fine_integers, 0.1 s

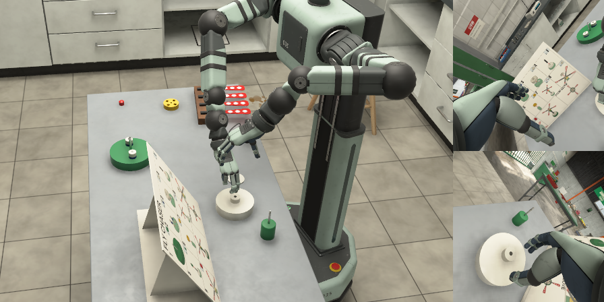R 417 180 92, 0 0 -100, 7 100 0, 50, tips 13 8 105, 20 71 106, 5 70 105, -9 34 55. L 470 323 320, 1 0 -100, -97 26 0, 81, tips 13 10 103, 18 -89 104, 3 -89 105, -11 -90 102. Base. Camera 1064 1405 1292, -36 -70 -61, -90 43 4
41662,17957,9204,-1155,-31353,40,5013,1270,785,10467,1990,7068,10553,541,7048,10514,-861,3418,5514,47005,32349,32005,-19096,24891,-42,8060,1261,1029,10332,1774,-8900,10427,337,-8949,10526,-1055,-9013,10209,0,0,0

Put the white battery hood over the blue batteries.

40868,19589,8903,-344,-31382,-54,5058,1280,762,10449,1992,7040,10576,535,6999,10529,-859,3406,5488,47011,32312,31985,-19094,24893,-37,8060,1261,1029,10332,1774,-8900,10427,337,-8949,10526,-1055,-9013,10209,-6,5,-1
